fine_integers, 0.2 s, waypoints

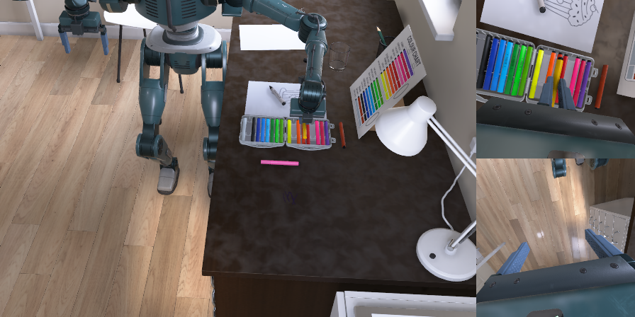R 400 -221 1064, -1 -1 -100, 0 100 -1, 110. L 417 478 827, -44 0 -90, 0 100 0, 12. Base. Camera 1757 321 1937, -72 -4 -70, -6 100 1
40020,-22122,106400,-4,-31335,120,11000,41728,47756,82657,-36,-26867,-5,1161,0,0,0

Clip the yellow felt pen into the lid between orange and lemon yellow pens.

40018,-22125,106402,-3,-31336,120,11000,40112,47877,80961,-142,-26946,-82,723,-7,0,0
